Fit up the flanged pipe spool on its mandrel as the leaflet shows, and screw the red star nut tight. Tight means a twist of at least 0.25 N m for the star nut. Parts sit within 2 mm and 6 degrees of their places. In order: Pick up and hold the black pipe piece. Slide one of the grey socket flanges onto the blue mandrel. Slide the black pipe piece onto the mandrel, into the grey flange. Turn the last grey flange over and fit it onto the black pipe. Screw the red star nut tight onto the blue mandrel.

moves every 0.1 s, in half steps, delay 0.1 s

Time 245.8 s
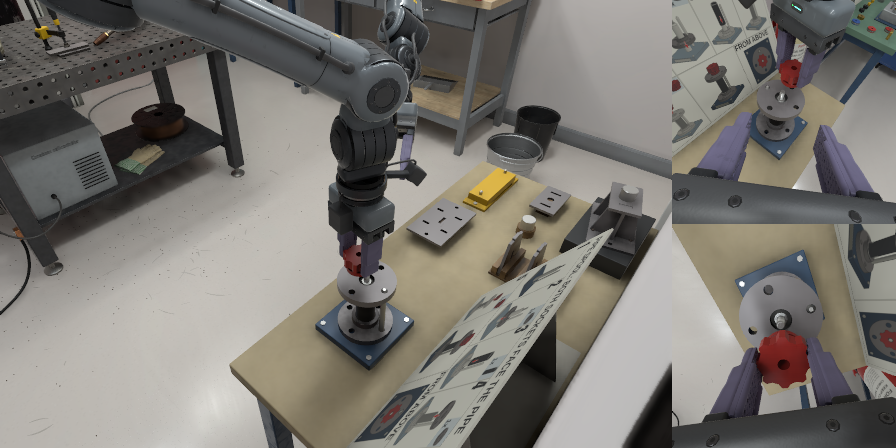C540 R512623380499600500565500424045e454513360 L522607415482553417402500521062e538529537

R509514507502468500500
R502512502500486500500
R500508500
R500502500500498500500
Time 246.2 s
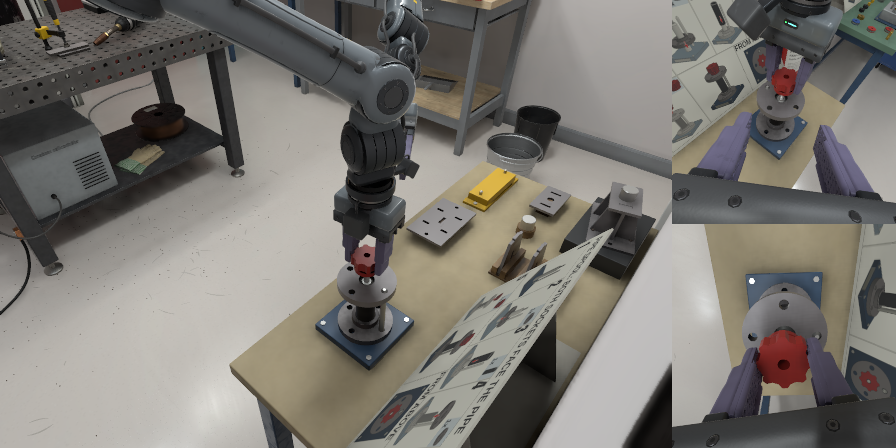C540 R514626381499600500584501445045e457513364 L521607415482553417402500521062e538529537

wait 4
R500500498
hold
hold
hold
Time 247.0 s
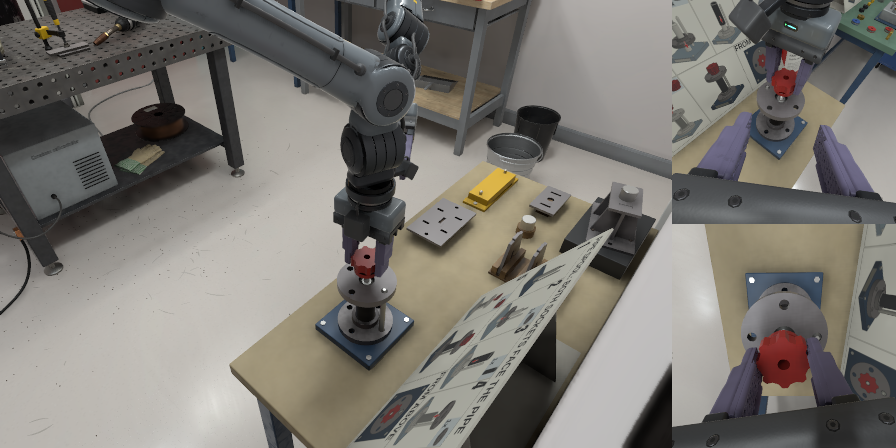C540 R514627381499600500584501446045e457513364 L521607415482553417402500521062e538529537

R500500500500492500500
R502502502500476500500
R502504502500454500500
R502506500500430500500
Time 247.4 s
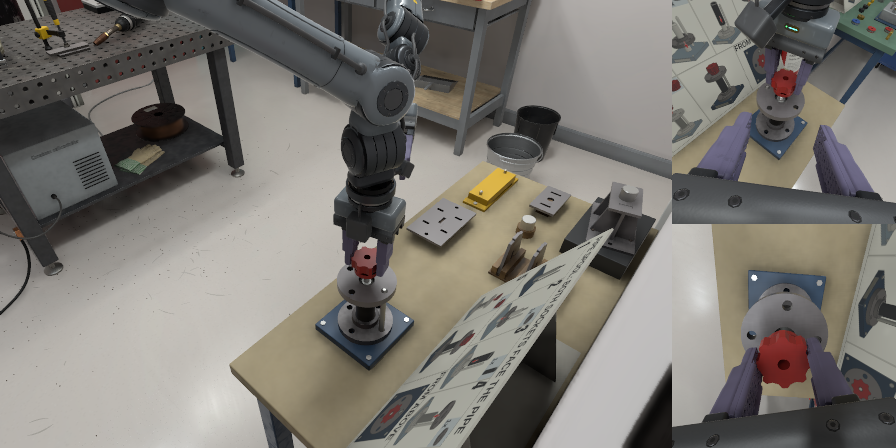C540 R514627381499600500591501458045e457513365 L521607415482553417402500521062e538529537

R500506500500414500500
R500504500500410500500
R500504500500412500500
R500508500500440500500
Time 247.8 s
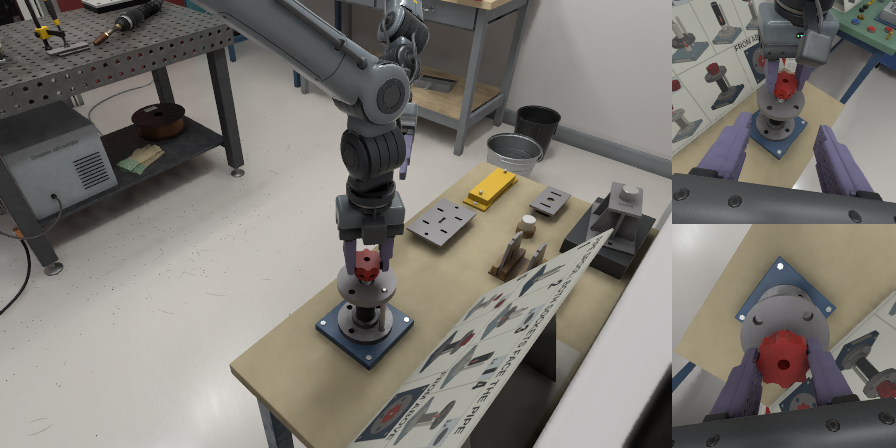C540 R514628382500600500598500521045e460509368 L522607415482553417402500521062e538529537

R500512500
R500512498500500500500
R500512498500506500500
R498510500500506500500
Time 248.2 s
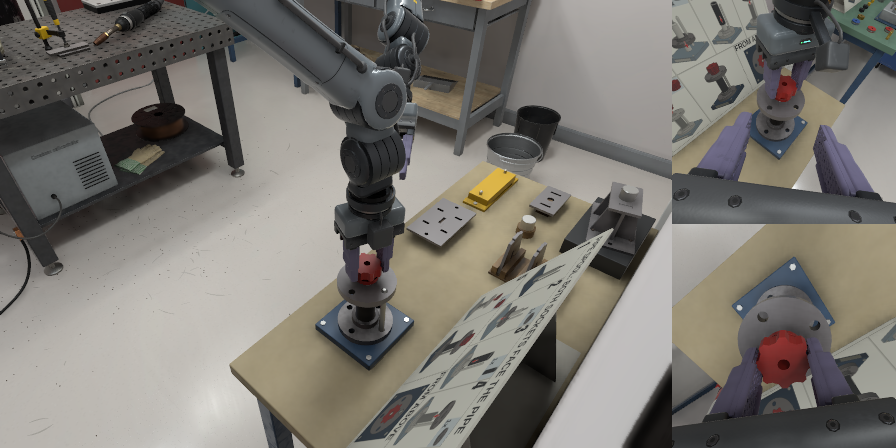C540 R515631382500600500593500537045e462509369 L522607415482553417402500521062e538529537

R498512498500506500500
R498510498500530500500
R498508500498566500500
R498506500498586500500
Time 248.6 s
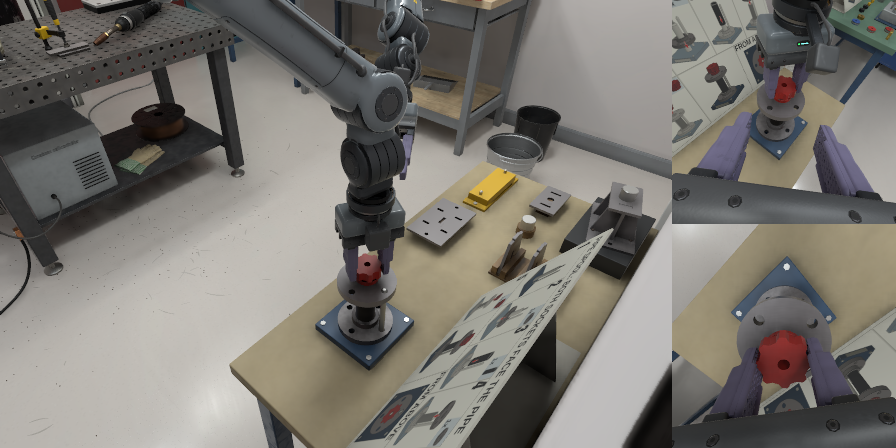C540 R515631382500600500598500520045e461510369 L522607415482553417402500521062e538528537

R498504500500592500500
R498504500500592500500
R498504500500592500500
R500504500500592500500
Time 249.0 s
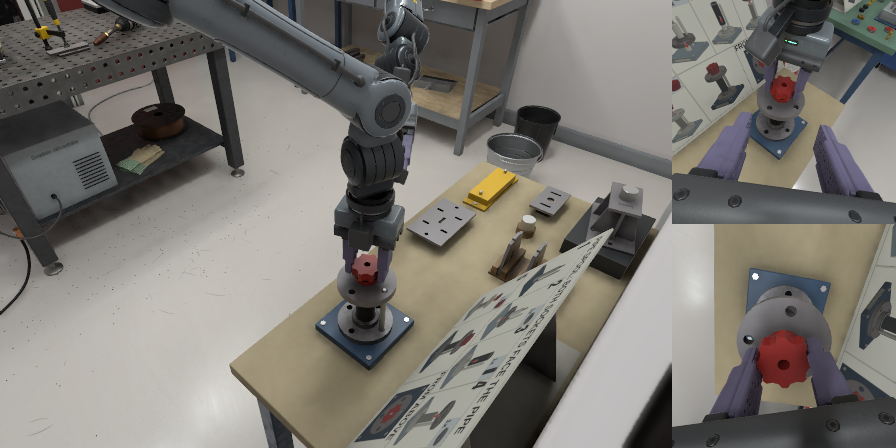C540 R515631382500600500589500454045e458515367 L522607415482553417402500521062e538529537

R500504500500592500500
R500504500500592500500
R500506500500592500500
R500504500498592500500
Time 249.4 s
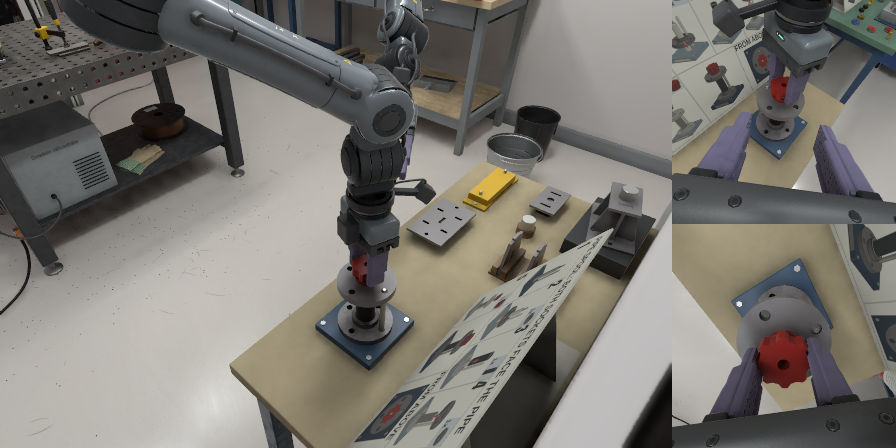C540 R514631382500600501539501408045e455521366 L521607415482553417402500521062e538528537

R500504500498592500500
R500504500500592500500
R500504498500592500500
R500504498498592500500
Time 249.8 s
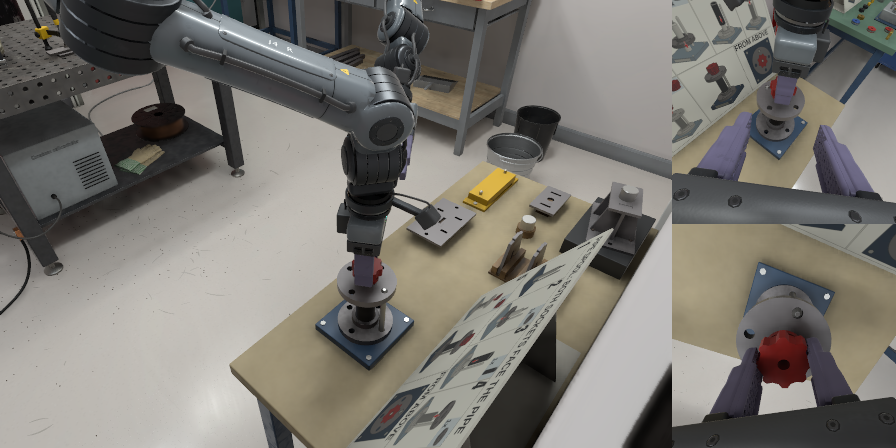C540 R515631382500600501471501404045e452526366 L521607415482553417402500521062e538529537

R500506498498592500500
R500506498498592500500
R500504498498592500500
R498504498498592500500
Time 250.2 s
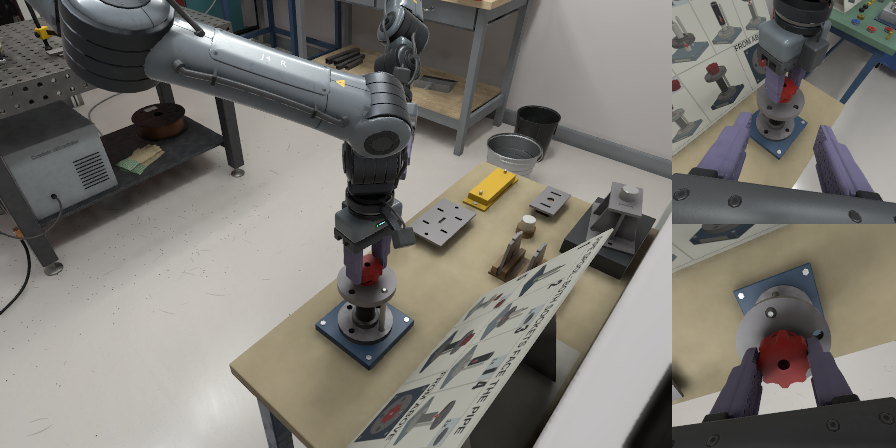C540 R515631382500600501417501445045e450530367 L522607415482553417402500521062e538528537

R498504498498592500500
R498504498498592500500
R498506498498592500500
R498506498498592500500
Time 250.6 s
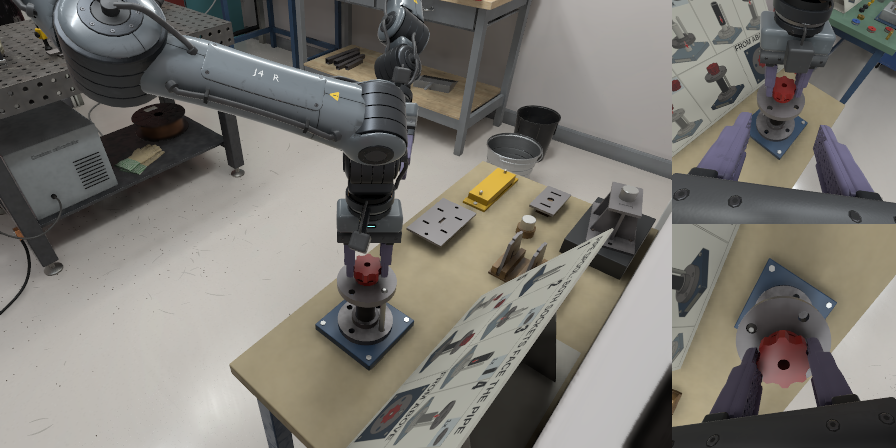C540 R515631382501600500401501511045e447535368 L522607415482553417402500521062e538529537

R498506498498592500500
R496506498498592500500
R496506498498592500500
R496504498500592500500 L498500500
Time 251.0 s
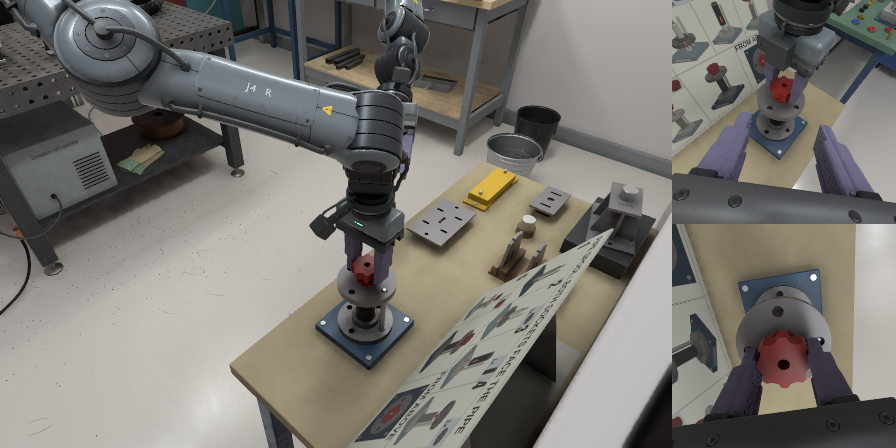C540 R515631382501600500431500572045e445539370 L522607415482553417402500521062e538529537

R496506500500592500500
R496506500498592500500
R496506500500592500500
R496506500500592500500
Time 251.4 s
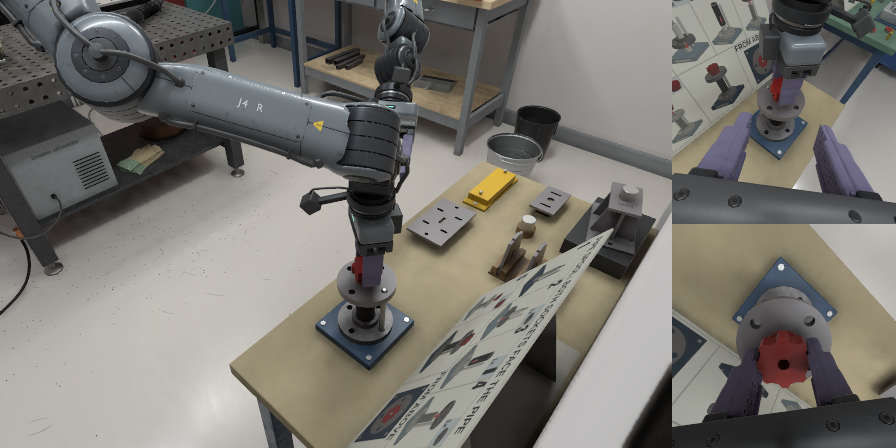C540 R515631381501600500493500600045e443543373 L522606415482553417402500521062e538528537

R496506502500592500500
R496506502500592500500
R496506502500592500500
R496506504500590500500
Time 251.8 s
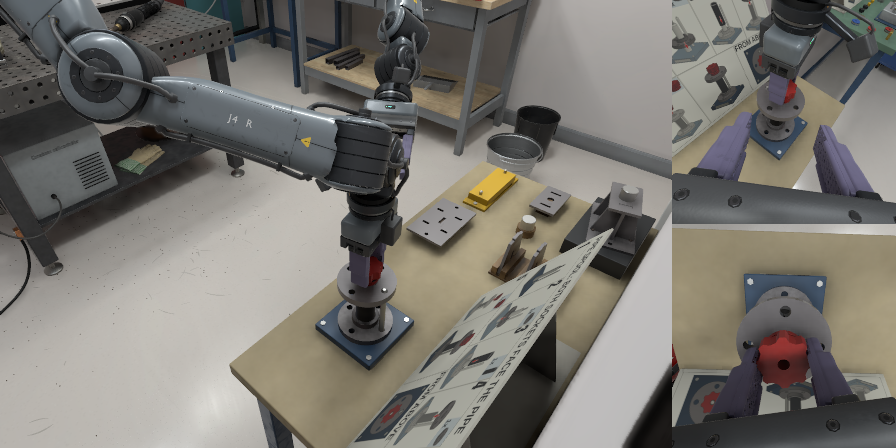C540 R515631381500600500559500581045e441547376 L522606415482553417402500521062e538528537

R496506504500590500500
R496504504500592500500
R497504506500592500500
R499506506500592500500
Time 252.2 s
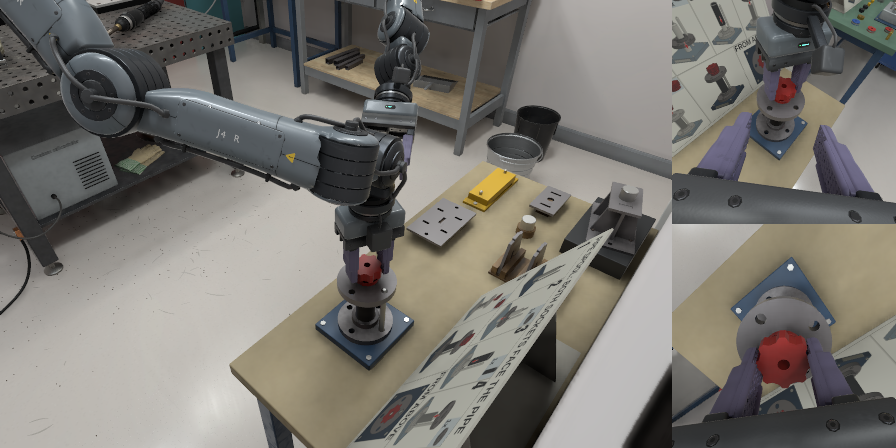C540 R515631381500600500597500525045e437552381 L521607415482553417402500521062e538529537

R499506506500592500500
R499506506500588500500
R499506506500556500500
R499506506500522500500
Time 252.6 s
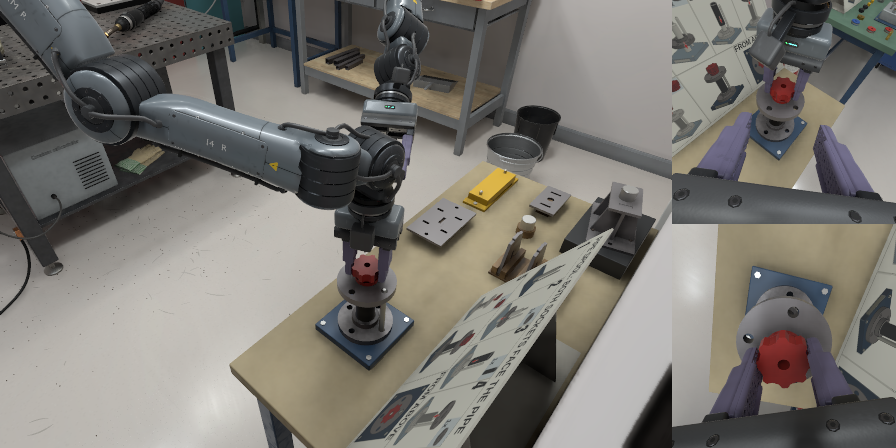C540 R514631381500600500592500462045e433558388 L521607415482553417402500521062e538528537

hold
hold
R500500502
hold
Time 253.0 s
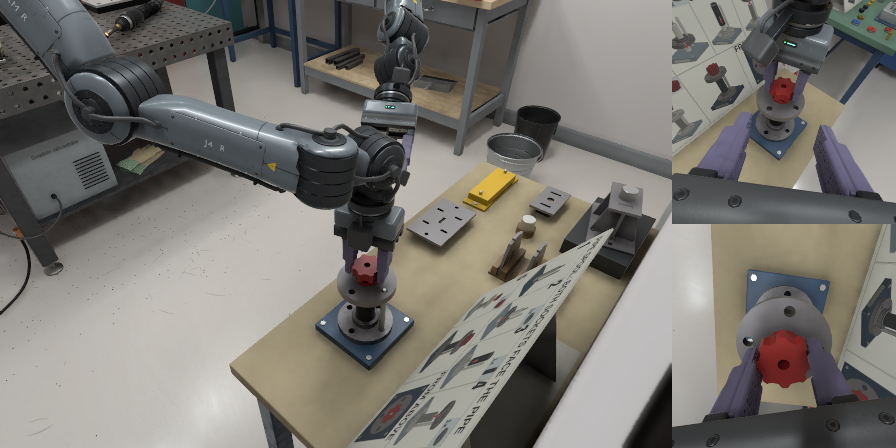C540 R514631381500600500591500458045e432559389 L521607415482553417402500521062e538529537

hold
hold
R500500500
hold
hold
hold
hold
R500500500500500500513
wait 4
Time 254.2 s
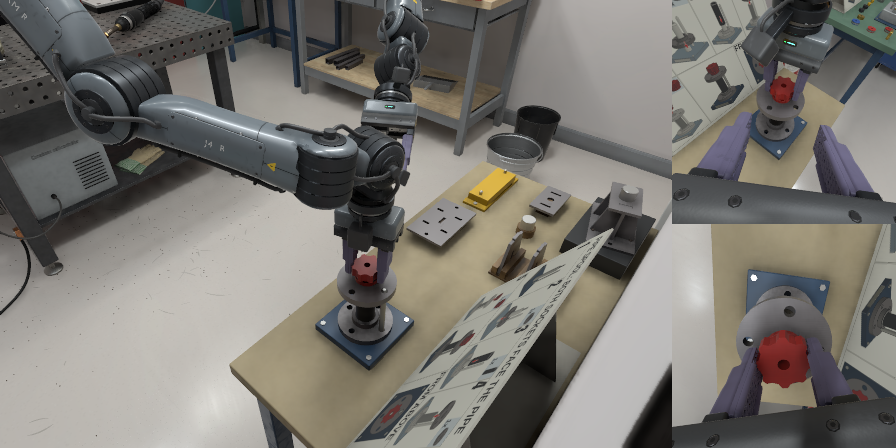C540 R514631381500600500591500458045e432559389 L521607415482553417402500521062e538528537

hold
R500500502500474500500
R498502504500426500500
R498502502500394502500
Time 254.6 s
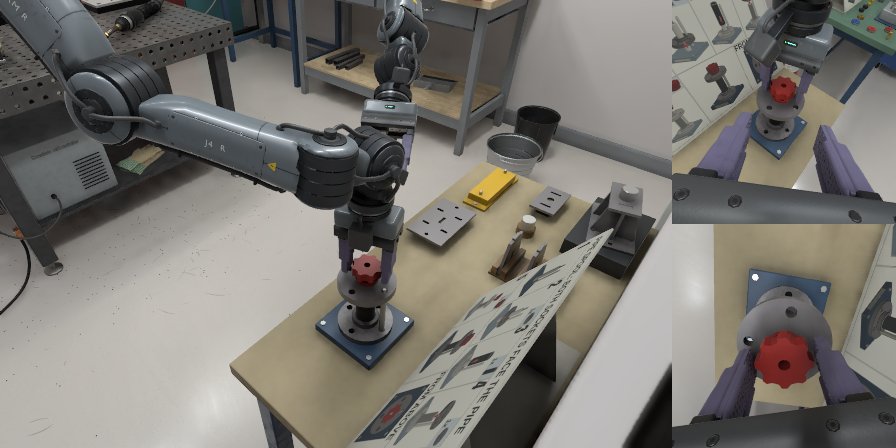C540 R514631381500600500594500465058e433558388 L521607415482553417402500521062e538528537

R498502498500384502500
R500500500502384500500e525466460
R500500500502384502500
R500500498500384502500
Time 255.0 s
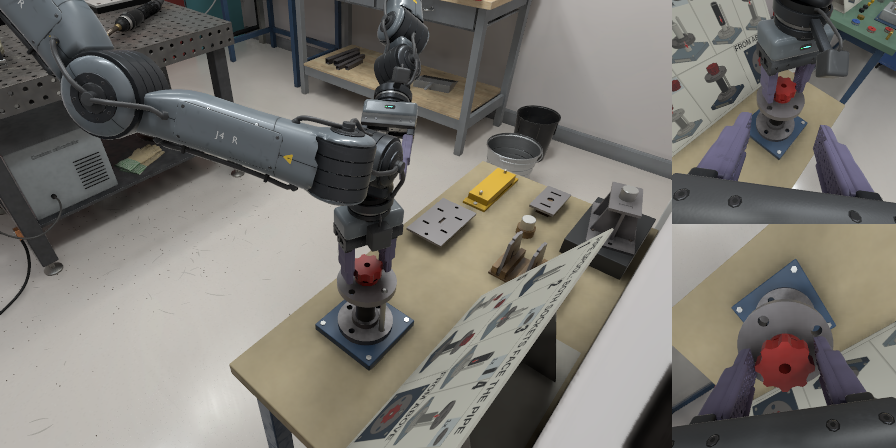C540 R514632382500600500588500548058e437552380 L521607415482553417402500521062e538529537

R500500500500384500500
R498500500502384500500
R500498498502384502500
R502498498500384502500
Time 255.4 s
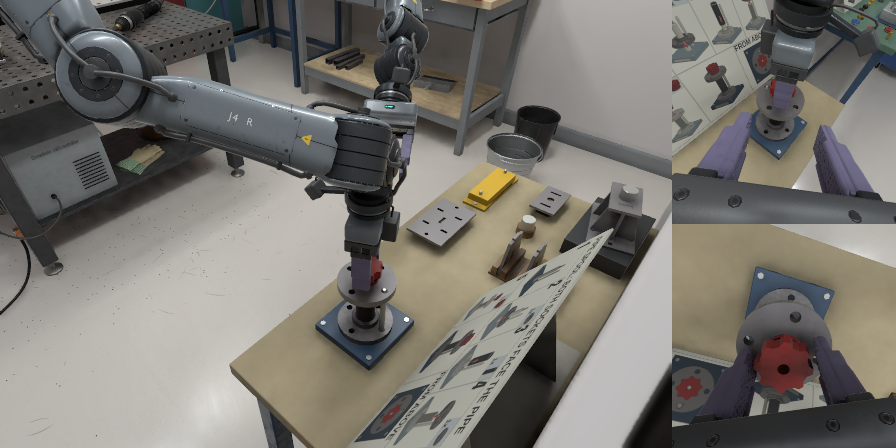C540 R514632381500600500517500599058e441546374 L521607415482553417402500521062e538529537

R502500500500384500500
R498500500502384500500
R500500500502384500500
R500500500500384500500
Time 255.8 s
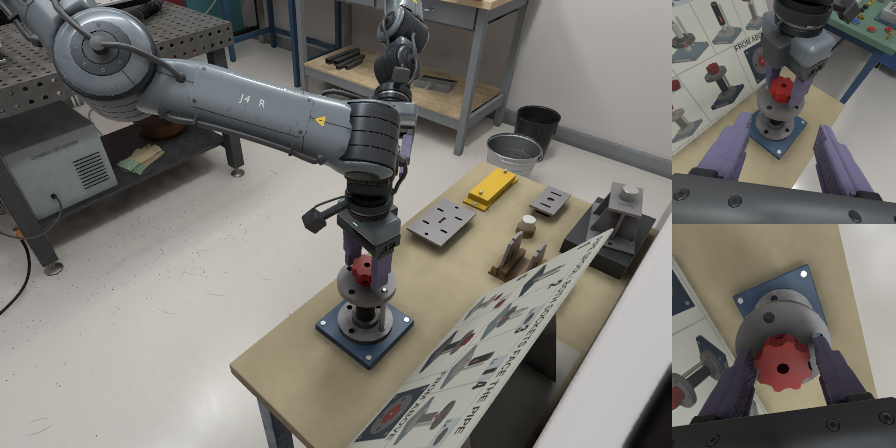C540 R514632381500600500433500574058e444541371 L521607415482553417402500521062e538529537

R500500500500384500500
R500500498500384502500
R500498500500386502500
R500498500502386500500
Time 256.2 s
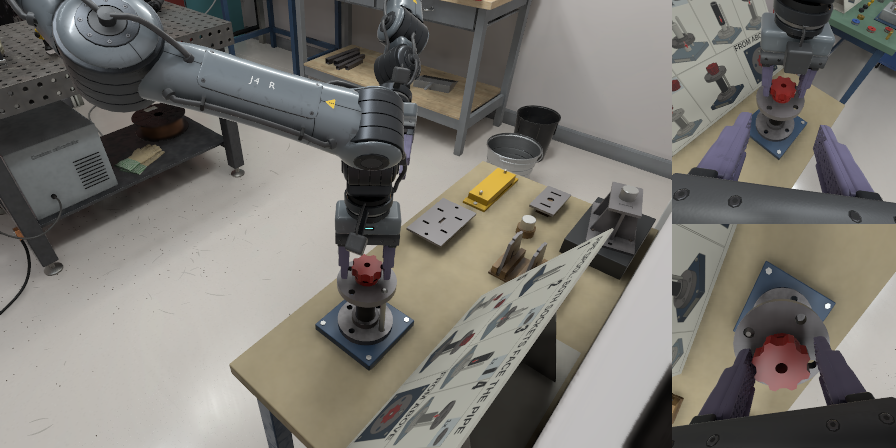C540 R514632381500600500400500494058e447536369 L521607415482553417402500521062e538529537

R500500500502384500500
R500500498500382500500
R502500502500382500500
R500500500500384500500
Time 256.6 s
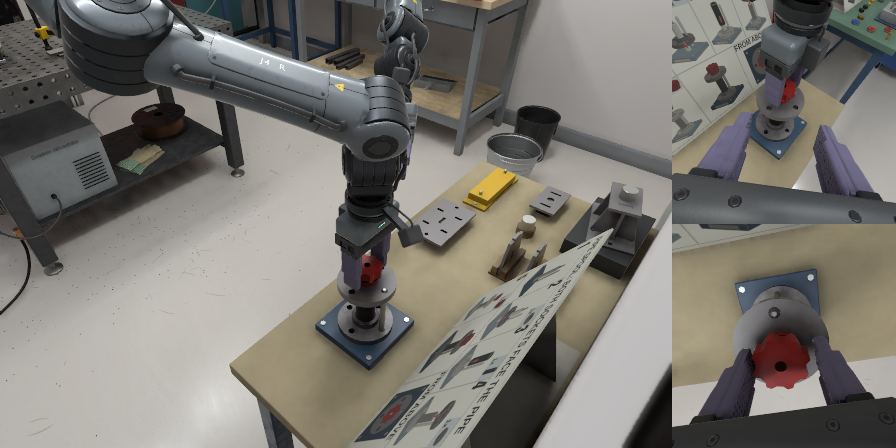C540 R514632381500600500442500418058e450531367 L521607415482553417402500521062e538529537

R500498500502384500500
R500498500502384500500
R502500500500384500500
R500500498500384500460
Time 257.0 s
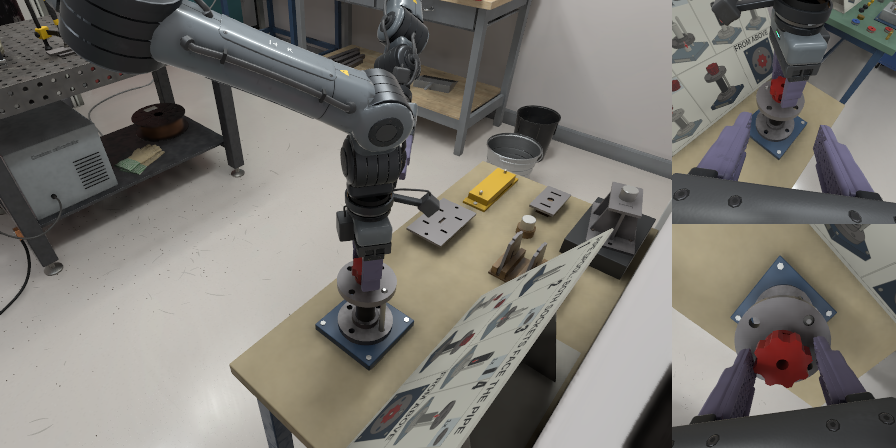C540 R514632381500600501528501404058e453525366 L521607415482553417402500521062e538529537

R500500500500384502460
R500500500500412502460
R500498500500458500500
R500498500500516500500
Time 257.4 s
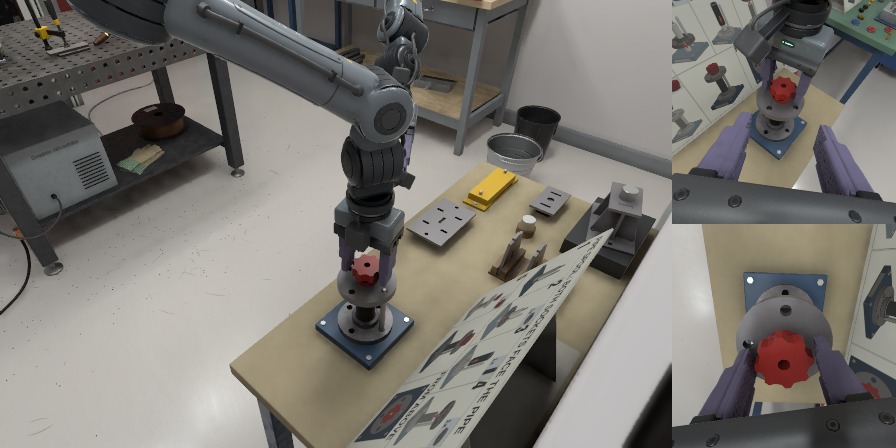C540 R514632381499600500589501454058e456519367 L521607415482553417402500521062e538529537

R500500500500574500460
R500500502500608500490
R500500500500616500490
R500500500500618498490
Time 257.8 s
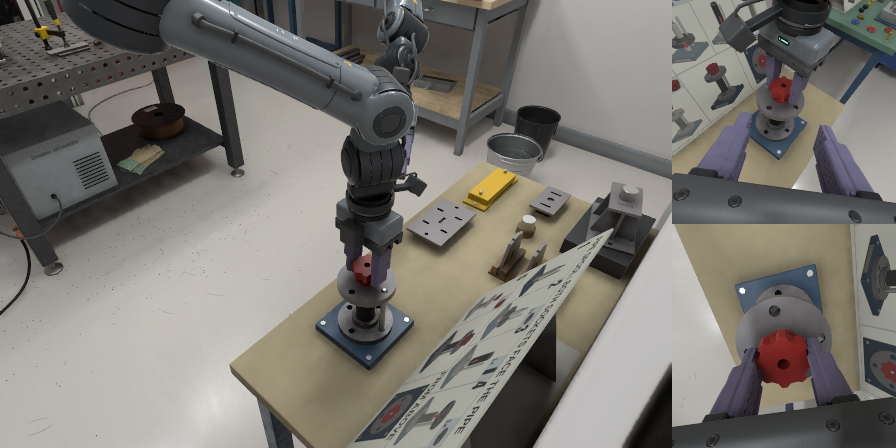C540 R514632381499600500561500421045e455522367 L521607415482553417402500521062e538529537

R500500500500618498500
R502502500500616498500
R502502498498616498500
R502502498498616498500
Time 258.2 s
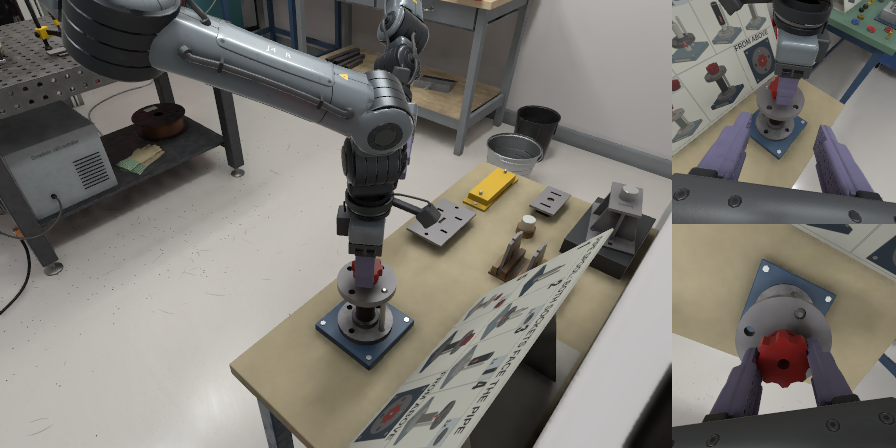C540 R514632382500600501476501403045e451528367 L521607415482553417402500521062e538528537

R500502496498618500500
R500502496498618500500
R500502496498616500500
R498502496498616500500
